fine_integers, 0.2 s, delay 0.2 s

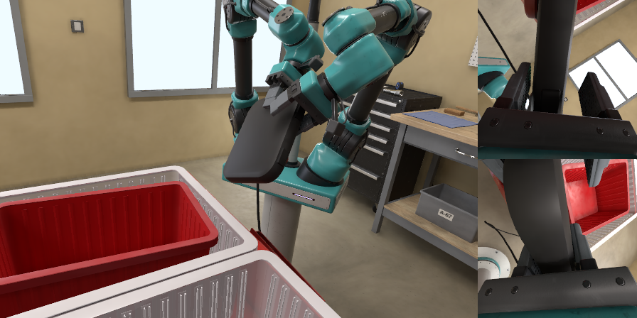R 542 112 428, 68 -4 -73, 59 -56 58, 34. L 605 161 428, 5 -72 -69, 56 -56 61, 65. Camera 1297 385 618, -83 -40 -38, -46 88 8
54238,11174,42833,23163,12107,8866,3394,60496,16086,42819,22408,7108,-2390,6469

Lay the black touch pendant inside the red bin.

54112,11167,43415,22939,11993,9123,34,60604,16905,43295,22446,7209,-2135,9369
